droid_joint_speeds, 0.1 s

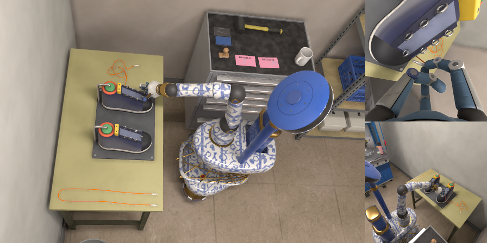R joints -7 4 -14 110 -36 33 87, 565 -143 161, 55 -40 -73, 17 -81 57, 13, tips 0 28 100, 8 1 135, -8 1 135. Torso joints 347. Base. Camera 627 930 1962, -14 -44 -89, -99 -2 17

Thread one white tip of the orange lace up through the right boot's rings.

[-0.14, -0.06, -0.04, 0.36, -1.18, -0.16, 1.19, 1.00, 0.000, 0.000, 0.000, 0.000, 0.000, 0.000, 0.000, 0.000, 0.000, 0.000, 0.000, 0.000, 0.00]
